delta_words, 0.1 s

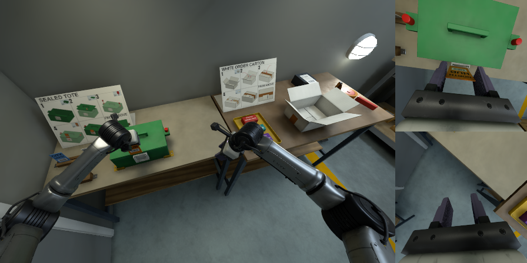R 102 563 325, -39 91 17, 40 0 92, 40. L -300 571 378, -12 91 39, 96 0 29, 55. Base. Camera 783, 0 79 61, 100 0 0

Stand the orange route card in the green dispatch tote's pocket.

R right 0 tipaway 0 L right 7 down 12 away 2 tipaway 0 close 10 B500500500
